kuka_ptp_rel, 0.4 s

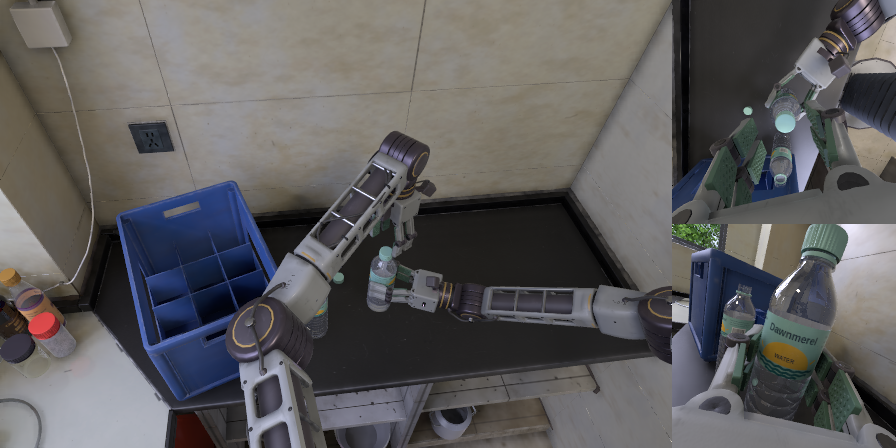R joints 74 23 -118 69 -118 -40 -161, 682 67 159, 40 91 0, 91 -40 -1, 55. L joints 78 14 -64 66 69 -105 -13, 683 54 319, 1 -1 -100, -86 -51 0, 60. Torso joints 440. Camera 54 265 1088, 66 -9 -75, -12 -99 1

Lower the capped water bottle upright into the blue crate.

R: PTP_REL {A1 -0.30, A2 -0.19, A3 0.17, A4 -0.36, A5 -0.03, A6 -0.47, A7 -0.08}
R: GRIP(51.9)
L: PTP_REL {A1 0.10, A2 -0.19, A3 -0.05, A4 -0.33, A5 0.06, A6 -0.21, A7 -0.09}
